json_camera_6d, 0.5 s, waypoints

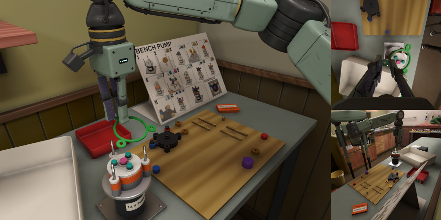R -98 6 482, 3 88 48, 68 33 -65, 20. Base. Camera 1237, -2 -88 -47
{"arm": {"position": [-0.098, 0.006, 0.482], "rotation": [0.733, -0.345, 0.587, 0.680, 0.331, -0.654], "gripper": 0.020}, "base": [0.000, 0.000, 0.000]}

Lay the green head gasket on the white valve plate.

{"arm": {"position": [-0.116, 0.027, 0.463], "rotation": [0.734, -0.340, 0.589, 0.679, 0.330, -0.656], "gripper": 0.018}, "base": [0.000, 0.000, 0.000]}
